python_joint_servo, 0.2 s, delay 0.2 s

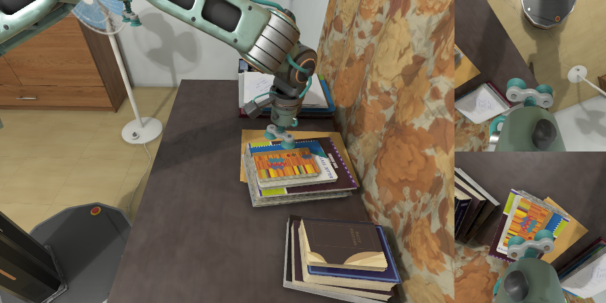R joints 120 20 -32 66 -28 -50 -16, 594 -553 179, 0 -1 -100, -8 100 -1, 40. L joints 134 -9 56 77 58 -52 -3, 527 -46 333, 0 0 -100, 0 100 0, 40. Torso joints 670. Camera 213 -802 590, 46 53 -71, 74 -67 -2
right.servo_j([2.094, 0.354, -0.553, 1.153, -0.488, -0.867, -0.271])
right.gripper.move(0.040)
left.servo_j([2.345, -0.164, 0.973, 1.337, 1.018, -0.904, -0.046])
left.gripper.move(0.040)
torso.move(0.670)

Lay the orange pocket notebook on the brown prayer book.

right.servo_j([1.988, 0.381, -0.513, 1.097, -0.478, -0.817, -0.278])
left.servo_j([2.344, -0.165, 0.972, 1.336, 1.018, -0.905, -0.046])
